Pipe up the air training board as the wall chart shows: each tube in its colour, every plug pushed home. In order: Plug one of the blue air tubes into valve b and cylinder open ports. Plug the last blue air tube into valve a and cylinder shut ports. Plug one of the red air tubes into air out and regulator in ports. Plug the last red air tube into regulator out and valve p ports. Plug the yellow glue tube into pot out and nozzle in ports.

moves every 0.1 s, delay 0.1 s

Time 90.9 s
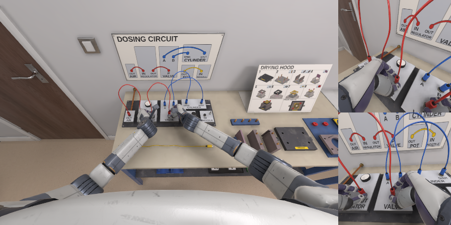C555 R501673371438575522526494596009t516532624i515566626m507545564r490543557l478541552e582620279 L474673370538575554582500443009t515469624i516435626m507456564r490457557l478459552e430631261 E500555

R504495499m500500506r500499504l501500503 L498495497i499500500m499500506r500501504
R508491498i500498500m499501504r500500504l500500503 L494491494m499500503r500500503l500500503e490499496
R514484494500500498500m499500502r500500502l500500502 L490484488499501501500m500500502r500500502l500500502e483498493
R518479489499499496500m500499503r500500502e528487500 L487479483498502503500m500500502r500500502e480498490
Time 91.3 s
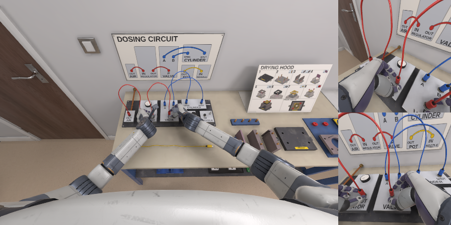C555 R503670370438575522526494596015t515526625i515568625m506545571r490541563l478540557e586619279 L472670368538575554582500443014t515474624i515432626m506457571r490459563l478461558e426630259 E500555

R523476484499499493500r500500502e533484500 L485477478497503507500i500501500r500500502e477497489
R524477479498499490500r500500502l501500501 L484478475495505510500m500499502l501500501
R522482475498498487500r500499501 L485481475493507512500r500501501
R520485473497498485500r500499501l500499501 L486484476492508514500
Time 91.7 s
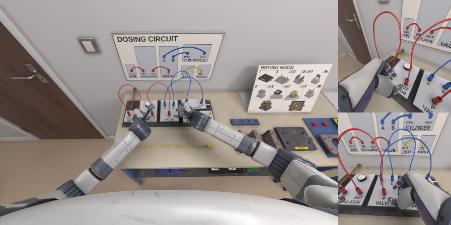C555 R513661363447582520524492597014t515527625i515568625m507543574r490541566l479540559e599612278 L466661359532582548578506438014t515474625i515432626m506457573r490459565l479461559e416629255 E500555

R519487472497498483500l500499501 L487487476492508516500
R519486471497498483500 L487488475492508516500
R519487471497498483500e515486501 L486487475492508516500
R519488472497498483500 L487488476492508516500
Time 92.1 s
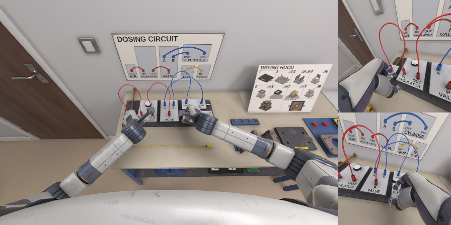C555 R521656352465592516520491598014t515527625i515568625m507543574r490540566l479539560e605609277 L460656349519591536570513430014t515474625i515432626m506457574r490460566l479461559e411627254 E500555

R519489474497497482500 L487490478491508516500e483490504
R518492475497498482500 L487492479491508516500e484491505
R517496479497498483500 L488496483491508516500e486492505
R516501483497498483500 L489502486492508515500
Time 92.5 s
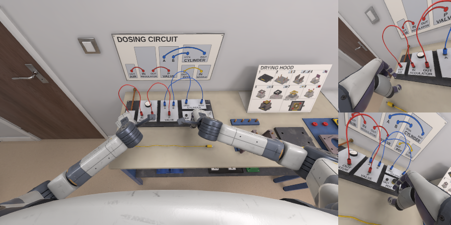C555 R530652341488599512515490598014t515527625i515568625m507543574r490540566l479539560e609604277 L454652339501597524557519420014t515474625i515432626m506457574r490460566l479461559e404623255 E500555

R516506487496498482500 L489506489492508515500
R515510489497498482500 L489509491491509516500
R515511491497498483500 L489511492491508516500
R515511491497498483500 L489511492492508516500
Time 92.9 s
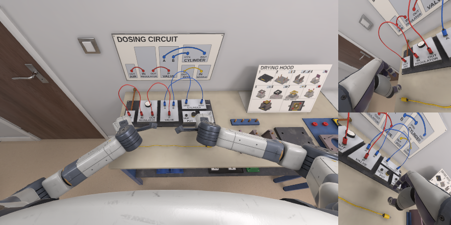C555 R539655334516599507509491599014t515527625i515568625m507543574r490540566l479539560e608604279 L448654333478597512540520411014t515474625i515432626m506457574r490460566l479461559e400620257 E500555

R515511491497499483500 L490511492492508515500
R515512490497499483500 L490511492492508515500
R515512490497498483500e494502506 L490512492492508515500
R515512491497498483500e494501506 L489513492492508516500
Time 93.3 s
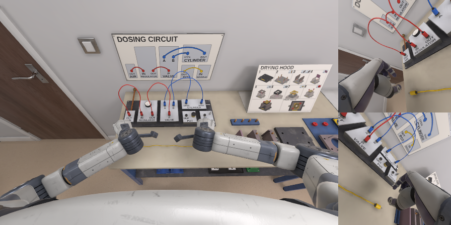C555 R545658330536593504506493600014t515527625i515568625m507543574r490540566l479539560e606605280 L443658329460592505527517405014t515474625i515432626m506457574r490460566l479461559e399619258 E500555

R513514492498498483500 L490514492492508516500
R511517493498498484500 L492516493492508515500
R508520494498498484500 L495520495492508514500
R506522495497499484500 L497522496493507514500e506502508
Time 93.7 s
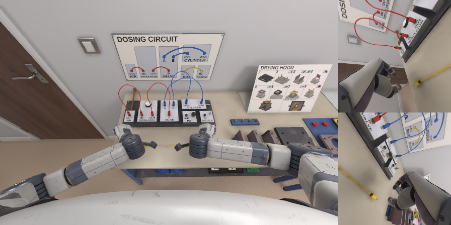C555 R552664326557582503501496600014t515527625i515568625m507543574r490540566l479539560e603607281 L438664326441581501513510401014t515474625i515432626m506457574r490460566l479461559e398618260 E500555

R502522496497499487500 L499521497494506512500
R501519498498499489500 L500519498495505510500
R501514498499499492500 L500514498496504507500
R500509499500499495500 L500509498497503505500
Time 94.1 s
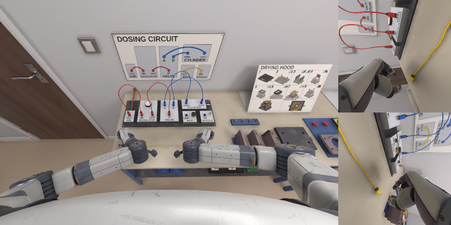C555 R554673325574568501499500600014t515527625i515568625m507543574r490540566l479539560e595612282 L437673324427568500502502400014t515474625i515432626m506457574r490460566l479461559e402620262 E500555

R500504499 L500504499
hold
hold
hold
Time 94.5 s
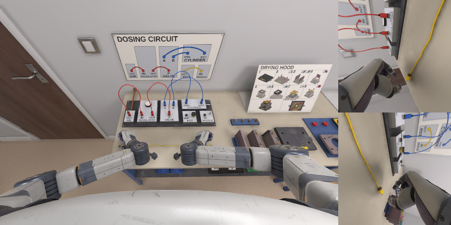C555 R554674325575566502498500600014t515527625i515568625m507543574r490540566l479539560e594612283 L437674324424566500500500400014t515474625i515432626m506457574r490460566l479461559e402620263 E500555

hold
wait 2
R500509500499501500500 L500509500
R500518500499502499500e491505500 L500518501
R500523500500502499500e489506500 L500523500
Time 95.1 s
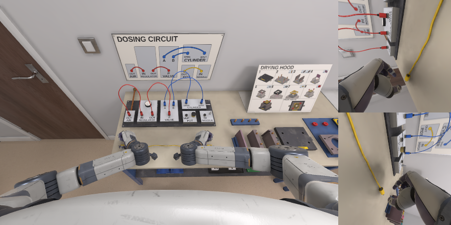C555 R554677325575566501499500600014t515527625i515568625m507543574r490540566l479539560e594612282 L437676324425566500500500400014t515474625i515432626m506457574r490460566l479461559e402620262 E500555

R499521500 L500522500
R499517500500501501500 L500517500
R499512500 L500511500
R500506500 L500506500
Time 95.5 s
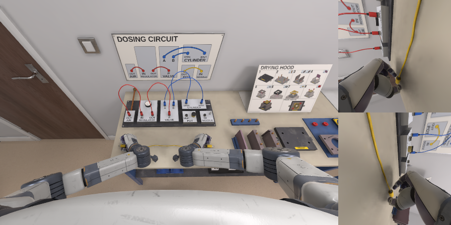C555 R554685325576565499501500600014t515527625i515568625m507543574r490540566l479539560e590615282 L437685324424566500500500400014t515474625i515432626m506457574r490460566l479461559e405622262 E500555

hold
hold
Rt500505500i500496500 Lt501495500i501506500
hold
Rt500505500i500496500 Lt501494500i501507500
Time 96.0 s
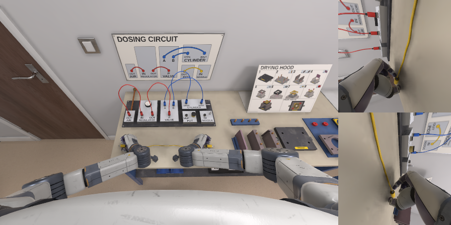C555 R554685325575566499501500600013t514528625i515567625m507543574r490540566l479539560e589616281 L437685324425566500500500400013t514473625i515433626m506457574r490460566l479461559e406622262 E500555

Rt501505500i501496500 Lt501495500i501508500
Rt501505500i501495500 Lt500495500i501508500
Rt501505500i501495500 Lt500495500i501509499
Rt500505500i500494500 Lt500498499i501506498
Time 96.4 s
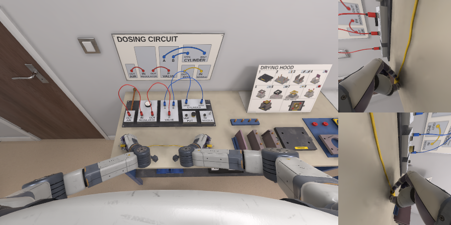C555 R554685325575566499501500600004t515534625i515563626m507543574r490540566l479539560e589616282 L437685325425566500500500400004t515467625i515439627m506456574r490460566l479461559e406622262 E500555

Rt500503499i500496499 Lt501494498i502510497m500500499l500500499
Rt501507497i501492497m500500498r500500498l500500499 Lt501490496i502514495m500500497r500500497l500500497
Rt502511496i502488496m500500497r500500497l501500497 Lt501487496i502515495l501500497
Rt501511496i502488496m500500497r500500497 Lt501488496m500500497r500500497
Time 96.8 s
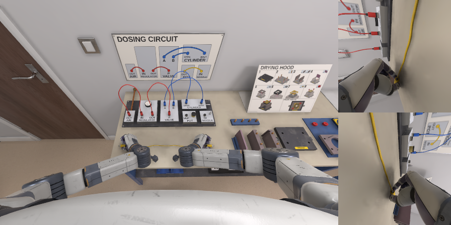C555 R554685325575566499501500600002t515536625i515562626m507543574r490540566l478539560e589615281 L437685325425566500500501400002t515466624i515441626m506456573r490460565l479461558e406622262 E500555

Rt501511496i502488496m500500497r500500497l501501497 Lm500500497r500500497l501499498
Rm500500497r500500497 Lm500500497l500500498
Rm500500497r500500497l501500498 Lm500500497r500500497l500500498
Rt501511497m500500497r500500497l500500498 Lm500500497r500499497l500500498
hold
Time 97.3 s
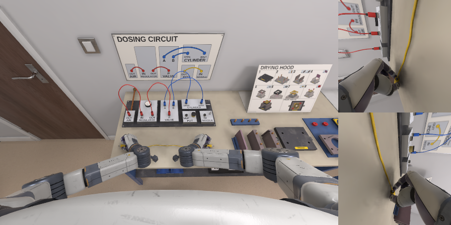C555 R554685325575566499501500600001t515536624i515561625m507544569r490540561l479540555e589616281 L437685325425566500500501400002t515465624i515441626m507456568r490460560l479461555e406622262 E500555

R500499500m500500497r500501497l500500498 L499499499m500500497r500499498l500499498
R500495500 L500496499
R500489501500500502500t501510497i502490497m500500497l500501498 L500489500500500498500t501491497i502513496m500500497r500499498
R501482502501501504500t501506498i501494498m500501498r500501499 L502482502501499495500t501494498i501509497m500499498l500499499
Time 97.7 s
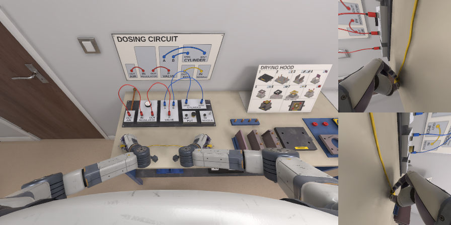C555 R554685324575566499501500600001t515536624i515561625m507544565r490541558l479540553e590615281 L437685324425566500500500400002t515466624i516441626m507456565r490459558l478460552e406622261 E500555

R502477503502502508500t500505499i500495499m500501500r500502500l500501500 L504478503501498491500t501495499i501507498m500500501r500499500l500499500
R502475504503503513500m500500502r500501501l500500501 L506475504502498487500t501493498r500499502l501500501e486492501
R503473506503504516500l500500502 L508473506502497484500m500500503r500500502l501501502
R505474508503504517500i501494498r500500502e527483496 L511474509502497483500
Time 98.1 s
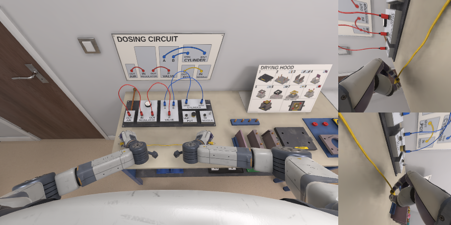C555 R554675326565576499504497600002t515536625i515562626m507544565r490542558l478541552e599610280 L439675326435576500502502400003t515467624i516442626m507456565r490458558l478459552e399619261 E500555

R507475512503505519500e528481495 L515475511502496481500
R509477515502505519500e527480493 L518477514501496481500
R510478517501505519500e526480492 L522478517500495480500
R512480520500505519500 L525480520499495481500
